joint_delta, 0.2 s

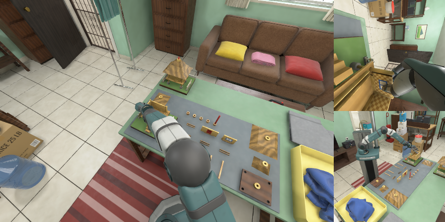R joints -96 55 78 -11 -59, 0 765 142, 46 56 -69, -76 65 3, 1, tips 15 38 124, 21 54 125, 4 53 126. Torso joints 655. Base. Head 72 54. Camera -37 242 803, 18 55 -81, 95 -32 0

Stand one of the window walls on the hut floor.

R499505497497500499t500513496i500494498m500495498 B500500500
